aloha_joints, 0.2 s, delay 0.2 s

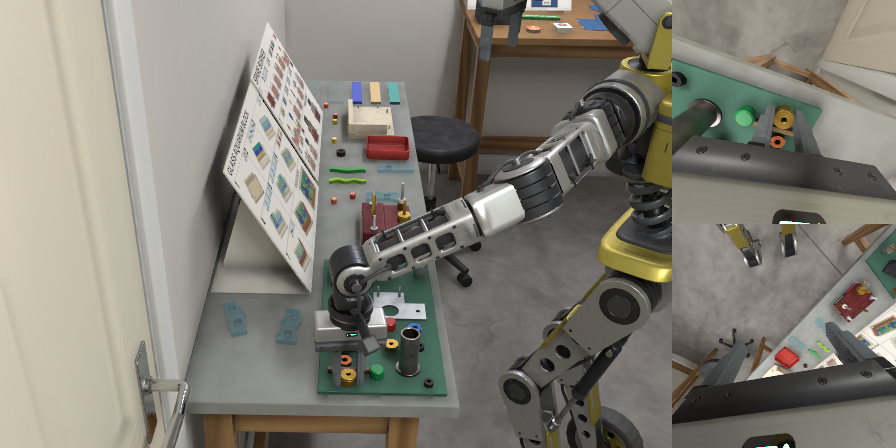R joints 132 7 -91 84 -49 97 -101, 339 36 363, 0 0 -100, 0 100 0, 110. L joints 57 99 -89 56 114 -67 -94, 195 730 22, 0 0 -100, 72 70 0, 26. Torso joints 418. Camera -366 1484 889, 53 -67 -52, -78 -62 1
[0.990, 1.729, -1.558, 0.980, 1.982, -1.164, -1.633, 0.23, 2.305, 0.127, -1.597, 1.471, -0.850, 1.701, -1.757, 1.00, 0.418]

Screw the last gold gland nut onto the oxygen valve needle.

[0.998, 1.773, -1.487, 1.039, 1.925, -1.220, -1.571, 0.00, 2.305, 0.128, -1.596, 1.472, -0.850, 1.700, -1.757, 1.00, 0.418]
